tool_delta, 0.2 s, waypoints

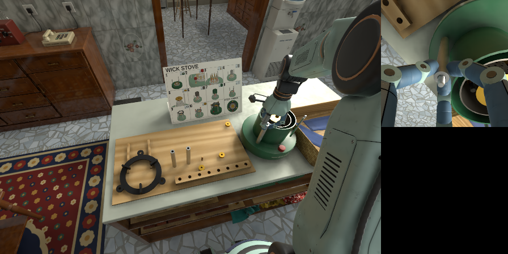R 314 529 455, -1 100 -4, 74 3 67, 11, tips 0 -17 145, 10 6 144, -11 5 145. Base. Head -12 50. Camera 1534, 0 77 64, 100 0 0

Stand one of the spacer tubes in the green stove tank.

R501498507500500500489t500514493i487488490m515489490 B500500500
